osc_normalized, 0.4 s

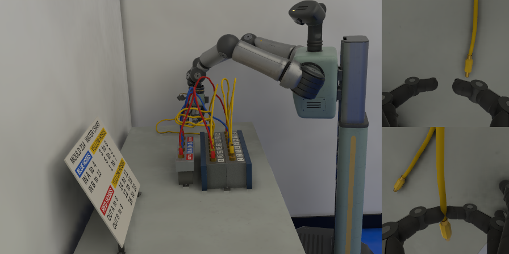R 648 -169 52, -14 41 -90, 59 -69 -41, 0, tips 0 -10 127, 23 77 145, 0 7 129, -23 78 145. L 594 -11 85, 4 4 -100, -19 -98 -4, 17, tips 0 18 129, 23 -102 129, 0 -17 131, -23 -102 130. Base. Camera 8 2042 726, 28 -91 -30, -96 -28 -5

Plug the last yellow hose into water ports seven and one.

[0.000, 0.000, 0.000, 0.000, 0.000, 0.000, 1.00, 0.000, 0.000, 0.000, 0.000, 0.000, 0.000, 0.000, 0.000, 0.000, 0.000, 0.000, 0.000, 0.062, -0.176, -0.138, 0.001, 0.003, -0.161, 0.73, 0.000, 0.000, 0.000, 0.000, 0.000, 0.000, 0.000, 0.000, 0.000, 0.000, 0.000, 0.000, 0.000, 0.000, 0.000]
